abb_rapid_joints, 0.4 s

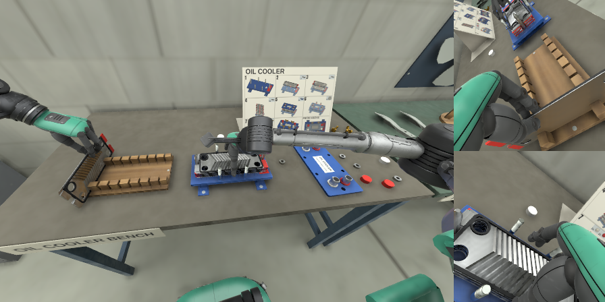R joints 83 57 -85 130 41 -79 83, 471 -129 921, 6 7 -100, 99 -10 5, 96, tips 15 -9 124, 23 103 125, 6 103 126, -10 41 62, -21 39 56. L joints 74 39 -41 50 95 -103 -88, 573 309 944, 0 -5 -100, 11 99 -5, 0, tips 15 -40 125, 24 -54 126, 6 -54 125, -10 -41 58, -21 -40 52. Torso joints 241. Base. Head -14 37. Camera 140 -21 1296, 69 -19 -70, -24 -97 3
T_ROB_R: MoveAbsJ [83.1,57.0,-84.8,129.6,40.7,-78.7,83.4], vmax, fine, tool0;
T_ROB_R: g_MoveTo 96.0;
T_ROB_R: Set_thumb [15.0,-9.5,123.9];
T_ROB_R: Set_index [23.2,102.9,125.3];
T_ROB_R: Set_middle [5.9,103.5,125.6];
T_ROB_R: Set_ring [-10.1,41.0,62.0];
T_ROB_R: Set_little [-21.4,39.1,56.2];
T_ROB_L: MoveAbsJ [73.9,39.3,-41.0,49.9,95.1,-103.4,-88.5], vmax, fine, tool0;
T_ROB_L: g_MoveTo 0.0;
T_ROB_L: Set_thumb [15.3,-39.9,124.6];
T_ROB_L: Set_index [24.3,-53.5,125.9];
T_ROB_L: Set_middle [5.9,-54.1,125.2];
T_ROB_L: Set_ring [-9.8,-40.8,57.5];
T_ROB_L: Set_little [-21.1,-40.4,52.4];
Set_torso [240.9];
Set_base [0.0,0.0,0.0];
Set_head [-13.9,37.1];

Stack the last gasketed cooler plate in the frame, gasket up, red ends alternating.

T_ROB_R: MoveAbsJ [89.6,56.8,-81.1,129.5,51.1,-81.7,81.7], vmax, fine, tool0;
T_ROB_R: Set_thumb [15.0,-9.9,124.3];
T_ROB_R: Set_index [23.1,103.4,125.5];
T_ROB_R: Set_middle [5.8,103.0,125.6];
T_ROB_R: Set_ring [-10.1,41.1,64.7];
T_ROB_R: Set_little [-21.1,39.0,58.6];
T_ROB_L: MoveAbsJ [59.6,56.8,-31.1,81.3,104.2,-86.6,-88.9], vmax, fine, tool0;
T_ROB_L: Set_thumb [17.4,-58.0,117.8];
T_ROB_L: Set_index [21.5,-43.5,121.9];
T_ROB_L: Set_middle [5.5,-47.3,121.6];
T_ROB_L: Set_ring [-9.8,-42.1,56.3];
T_ROB_L: Set_little [-20.8,-40.9,51.8];
Set_torso [240.0];
Set_base [-0.1,0.0,0.0];
